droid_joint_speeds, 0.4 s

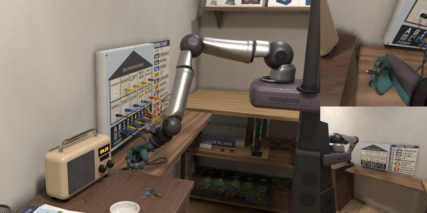R joints -13 85 31 84 43 -47 -12, 567 310 34, 16 36 -92, 92 -40 1, 1, tips 18 35 106, 20 56 108, 7 46 62, -10 43 55, -22 42 50. Torso joints 865. Base. Camera 32 1565 624, 31 -92 -24, -95 -32 1

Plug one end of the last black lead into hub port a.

[-0.13, -0.01, 0.13, -0.24, 0.65, -0.44, -0.03, 1.00, 0.000, 0.000, 0.000, 0.001, -0.002, -0.003, 0.000, 0.000, 0.003, 0.000, 0.000, 0.000, 0.000, 0.000, 0.000, 0.000, 0.000, 0.000, 0.000]
